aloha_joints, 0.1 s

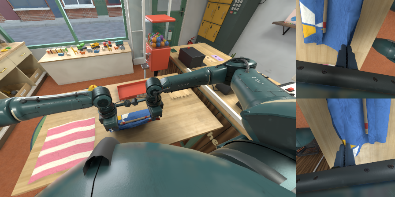R joints 79 44 -98 118 -100 81 -11, 354 -148 894, -8 0 -100, 100 -6 -8, 2. L joints 83 24 -102 107 85 -78 -9, 364 46 895, -9 0 -100, -99 6 9, 2. Torso joints 434. Base. Head -20 48. Camera 103 -27 1360, 63 -23 -74, -34 -94 0
[1.445, 0.414, -1.780, 1.866, 1.478, -1.367, -0.165, 0.02, 1.373, 0.764, -1.719, 2.059, -1.753, 1.409, -0.197, 0.02, 0.434, 0.000, 0.000, 0.000, -0.350, 0.839]

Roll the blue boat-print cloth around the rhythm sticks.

[1.464, 0.397, -1.752, 1.793, 1.541, -1.405, -0.231, 0.02, 1.399, 0.748, -1.691, 1.992, -1.682, 1.439, -0.258, 0.03, 0.434, 0.000, 0.000, 0.000, -0.351, 0.839]
